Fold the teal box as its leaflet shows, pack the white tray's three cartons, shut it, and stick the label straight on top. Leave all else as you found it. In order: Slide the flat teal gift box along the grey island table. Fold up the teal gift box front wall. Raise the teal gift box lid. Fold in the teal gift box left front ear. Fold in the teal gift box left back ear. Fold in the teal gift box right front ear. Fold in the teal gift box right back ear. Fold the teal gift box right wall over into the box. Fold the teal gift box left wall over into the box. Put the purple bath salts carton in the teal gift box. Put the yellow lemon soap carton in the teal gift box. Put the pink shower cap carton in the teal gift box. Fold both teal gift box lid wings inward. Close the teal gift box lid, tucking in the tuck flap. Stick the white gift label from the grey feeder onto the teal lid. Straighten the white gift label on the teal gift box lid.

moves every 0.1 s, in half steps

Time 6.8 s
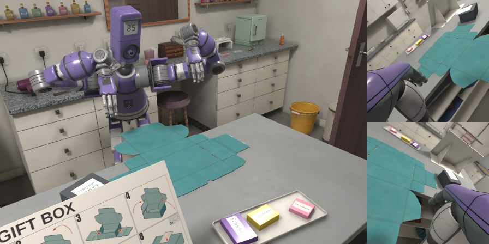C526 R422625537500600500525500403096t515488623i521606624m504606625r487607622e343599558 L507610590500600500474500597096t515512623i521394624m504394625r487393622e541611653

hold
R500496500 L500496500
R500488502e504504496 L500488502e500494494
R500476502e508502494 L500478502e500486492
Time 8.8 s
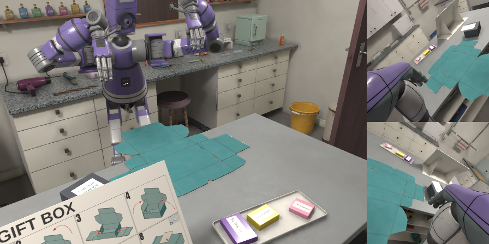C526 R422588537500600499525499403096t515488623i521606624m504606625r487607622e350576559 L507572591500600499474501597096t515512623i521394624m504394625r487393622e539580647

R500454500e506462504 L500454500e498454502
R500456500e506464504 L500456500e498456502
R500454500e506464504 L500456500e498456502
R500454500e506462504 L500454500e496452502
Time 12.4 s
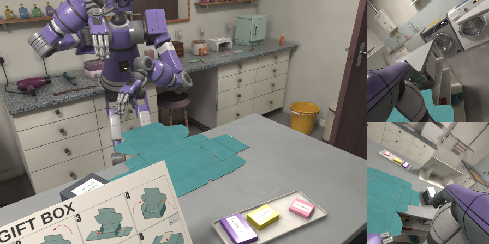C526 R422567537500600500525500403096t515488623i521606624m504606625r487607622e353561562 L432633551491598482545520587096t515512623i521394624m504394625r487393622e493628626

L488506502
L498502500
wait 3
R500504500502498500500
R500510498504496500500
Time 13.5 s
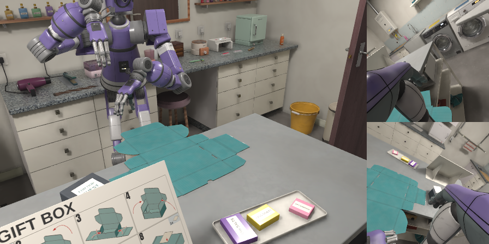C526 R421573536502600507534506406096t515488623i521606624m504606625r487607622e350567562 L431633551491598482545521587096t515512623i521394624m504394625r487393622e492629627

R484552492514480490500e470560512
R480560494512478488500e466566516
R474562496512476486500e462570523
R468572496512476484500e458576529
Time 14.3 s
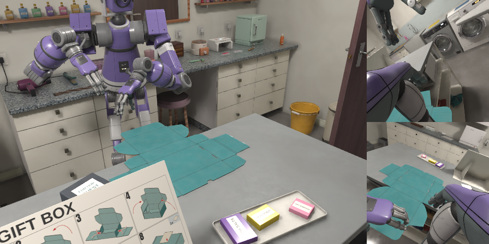C526 R409600535518595524563508423096t515488623i521606624m504606625r487607622e333595574 L431633551491598482545521587096t515512623i521394624m504394625r487393622e492629627

R440572501496486484500e445554565
R434570503492488486500e443546571
R432566505490490488500e443536573
R428562507488490492500e445524573
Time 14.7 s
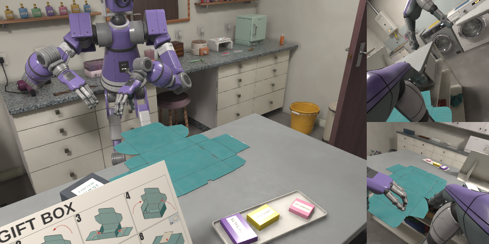C526 R396615535526594522571497429096t515488623i521606624m504606625r487607622e321605588 L431633551491598482545521587096t515512623i521394624m504394625r487393622e492629627

R428558507484492496500e449514571
R430550507482494498500
R432546509482494500500
R436536509480494504500
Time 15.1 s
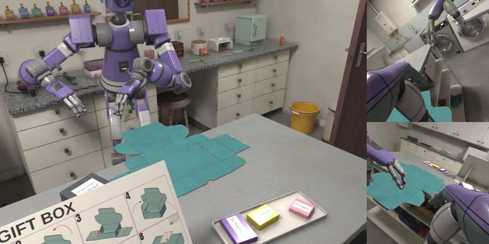C526 R382625536528595512574487434096t515488623i521606624m504606625r487607622e311607603 L431633551491598482545521587096t515512623i521394624m504394625r487393622e492629627

R438532509480494506500e461484553
R444524507482494508500e463478545
R450520507482494508500e469476540
R458514505484494508500e476476534
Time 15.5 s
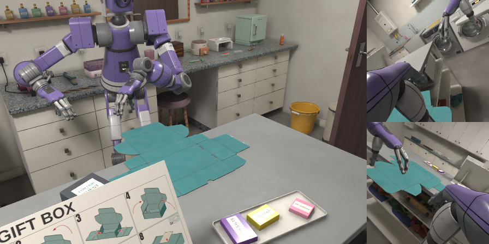C526 R370631537523597499577481440096t515488623i521606624m504606625r487607622e303603613 L431633551491598482545521587096t515512623i521394624m504394625r487393622e492629627

R466512506486494508500e480476526
R472510504488494508500e484480520
R478506502490494506500e488484516
R482502500492496504500e490486510
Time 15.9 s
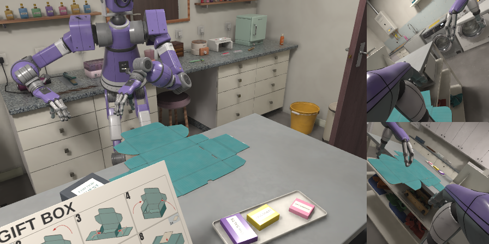C526 R364633537519598491581479444096t515488623i521606624m504606625r487607622e300599618 L431633551491598482545521587096t515512623i521394624m504394625r487393622e492629627

R488504500496498504500e494490506
hold
hold
R500502502500500500500
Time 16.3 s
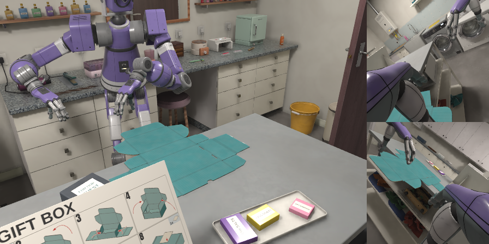C526 R362633537517598489582479446096t515488623i521606624m504606625r487607622e299598619 L431633551491598481545521587096t515512623i521394624m504394625r487393622e492629627

hold
hold
Li500499500
Lt500505498i500493497m500497498r500499500
Lt500513494i500487493m500489494r500493496
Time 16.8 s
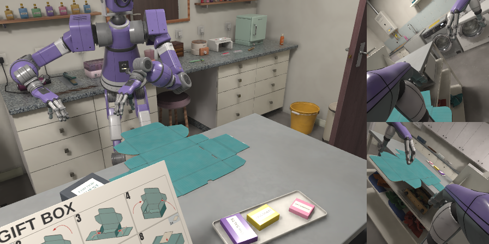C526 R362633537517598489582479446096t515488623i521606624m504606625r487607622e299598619 L431633551491598482545521587096t515513623i521393624m504393625r487393622e492629627

Lt501519489i500481488m500486491r500487492
Lt501519487i500482487m500480486r500485489
Lt498511490i500488489m500486489r500484488
Lt498505494i500493493m500491493r500490492
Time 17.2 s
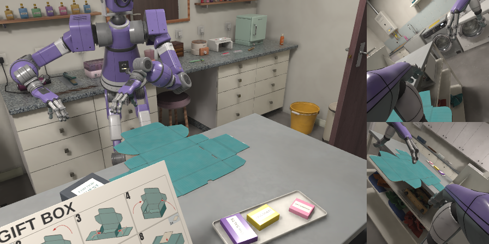C526 R362633537517598489582479446096t515488623i521606624m504606625r487607622e299598619 L431633551491598482545521587096t515535609i521373611m504372611r487376610e492629627

Lt498502497m500497497r500493494
Lt500501498
Ri500501500 Lt501501499
Rt500495498i500507497m500503498r500501499
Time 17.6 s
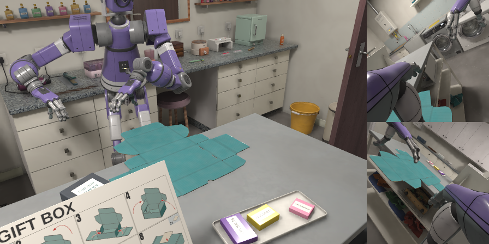C526 R362633537517598489582479446096t515488623i521606624m504606625r487607622e299598619 L431633551491598482545521587096t514536606i521370607m504370608r487369604e492629627

Rt499487493i500516491m500511493r500507496
Rt498481488i500521485m500515490r500512493
Rt498482487i500518486m500520486r500519487
Rt500488489i500511489m500514489r500514490
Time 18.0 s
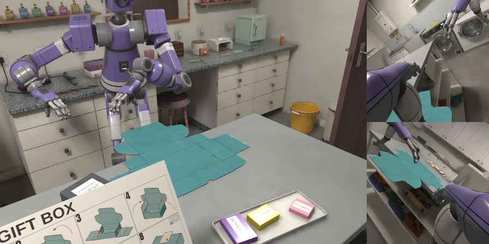C526 R362633537517598489582479446096t514472615i521622615m504619617r487616616e299598619 L431633551491598482545521587096t515536606i521370607m504369608r487369604e492629627

Rt502494494i500505495r500508493
Rr500506495
hold
B501501501
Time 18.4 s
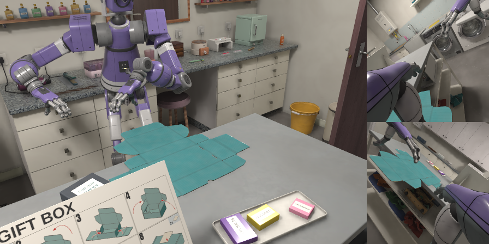C526 R362633537517598489582479446096t515464606i521630607m504630608r487629606e299598619 L431633551491598482545521587096t515536606i521370607m504369608r487369604e492629627

B507503504
B517507510
B527512517
B536517523
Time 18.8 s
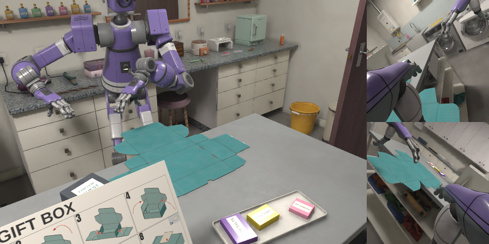C526 R366633533518598489583479448096t515464606i521630607m504630608r487631605e304598611 L436633549491598481544521588096t515536606i521370607m504369608r487369604e497629624

B545522528
B552525532
B556527535
B560530539
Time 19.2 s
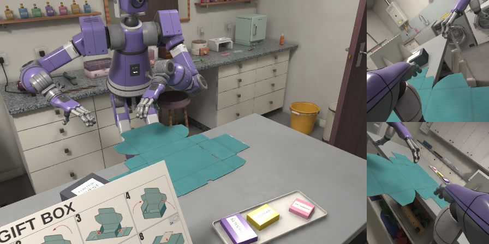C526 R396633511519598491587479456096t515464606i521630607m504630608r487631605e324598585 L463633533493598480535521591096t515536606i521370607m504369608r487369604e515629615

R502500498 B562531540
B562530540
B561530539
B558529537
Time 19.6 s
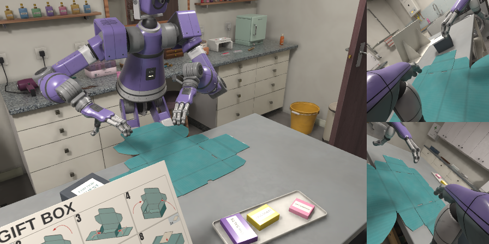C526 R434633488519598493592480467096t515464606i521630607m504630608r487631605e354598553 L498633518495598480524521595096t515536606i521370607m504369608r487369604e540629606

B555527534
B549523531
B541519526
B534516522
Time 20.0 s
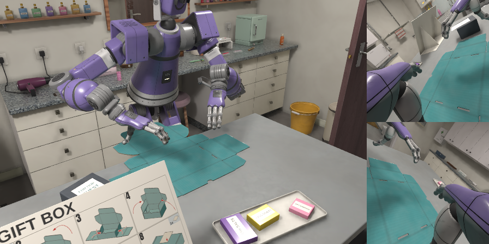C526 R466633474520598495595480475096t515464606i521630607m504630608r487631605e380598531 L527633509497598480515521597096t515536606i521370607m504369608r487369604e560629600

B525512516
B515507510
hold
hold
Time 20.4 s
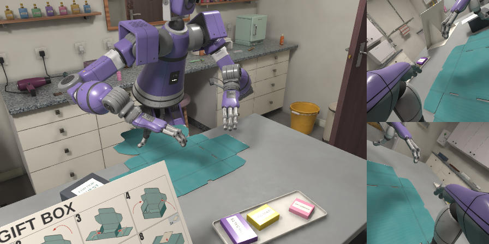C526 R478633469520598496595480478096t515464606i521630607m504630608r487631605e390598524 L538633507498598480512521597096t515536606i521370607m504369608r487369604e568629599

hold
hold
hold
hold
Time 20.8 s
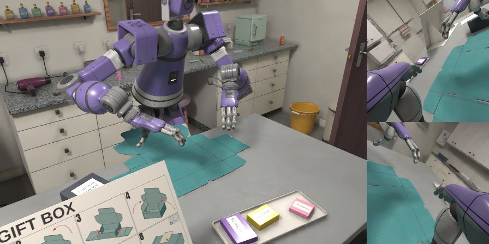C526 R477633470520598495595479478096t515464606i521630607m504630608r487631605e389598524 L537633507498598480512521597096t515536606i521370607m504369608r487369604e567629599

hold
R500516500 L500516500
R500536498 L500536498
R500556496 L500556498
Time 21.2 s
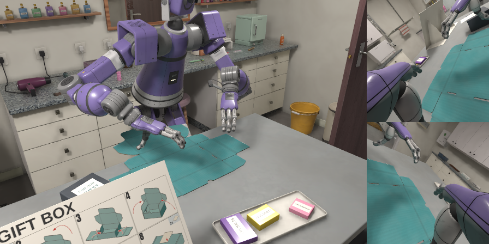C526 R477635470520598496595479478096t515464606i521630607m504630608r487631605e390599525 L537635507498598480512521597096t515536606i521370607m504369608r487369604e567630601

R500566496 L500566496
R500572498 L500574498
R500570498 L500570498
R500552498 L500552500
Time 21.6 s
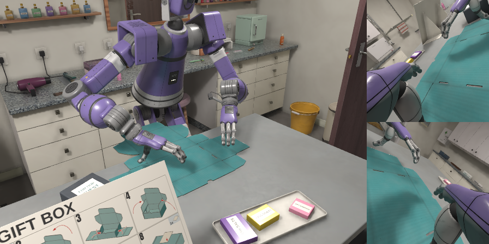C526 R477651469520598496595479478096t515464606i521630607m504630608r487631605e393606527 L537651506498598480512520597096t515536606i521370607m504369608r487369604e564633606

R500536500 L500536500
R500522500 L500522500
R500516500 L500516500
R500508500
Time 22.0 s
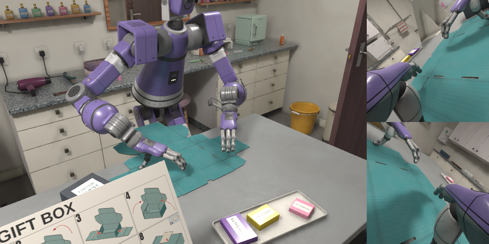C526 R477656469520598495595479478096t516463606i521630607m504630608r487631605e394609528 L537656506498598479512521597096t515537606i521370607m504369608r487369604e563634608

hold
Rt499501500 Lt500499500
hold
hold
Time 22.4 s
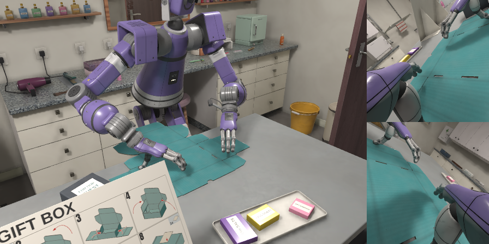C526 R477657469519598496596480478096t515463605i521630607m504630608r487631605e394609527 L537657506498598480512520597096t515537605i521370607m504369608r487369604e563634608

R504504502 L504504502
R510504504t500501501 L510506504
R520504510 L520506510t500499501
R532504518t500502502 L532506518
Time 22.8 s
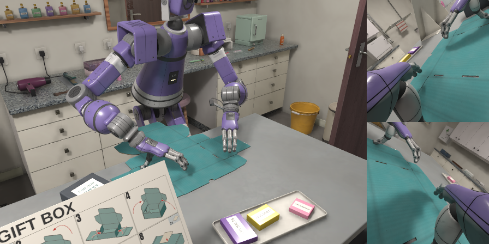C526 R479657470519598496596480478096t514463605i521630607m504630608r487631605e395609527 L539657508498598480512520597096t516537605i521370607m504369608r487369604e564634609

R546504531 L546504531
R555504543t501502503 L557504543
R561504547 L561506547
R563504547t502502503 L563506547t498499501
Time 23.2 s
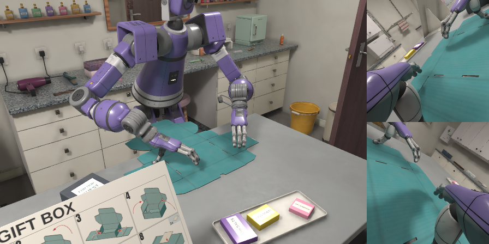C526 R490657478519598495596481478096t513463606i521630607m504630608r487631605e398612527 L550657516498598480512520597096t516537606i521370607m504369608r487369604e570631618

R563504545 L563506545
R563504547t503502502 L565506545t497499502
R563504547t503502502 L565506543
R563504545t503502502 L563506545
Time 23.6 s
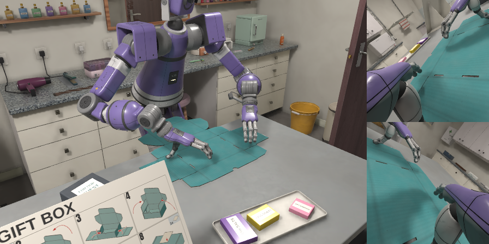C526 R502657488519598495596481478096t514463606i521630607m504630608r487631605e404619527 L563656525498598481512519597096t516537606i521370607m504369608r487369604e578625629

R565504545t503502502 L563506545t496499501
R565504545t503502502 L563506545
R563504545 L563506545
R561504545 L563506543
